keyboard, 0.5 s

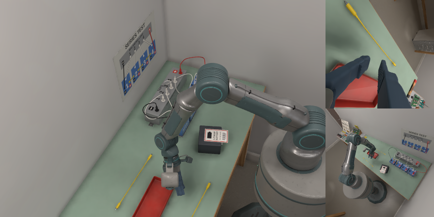R -17 1348 708, 19 82 -53, -4 -54 -84, 26. Camera 1447, -5 75 66, 100 7 0

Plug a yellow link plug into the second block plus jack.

> a13 f19 s92 i4 q40 j11
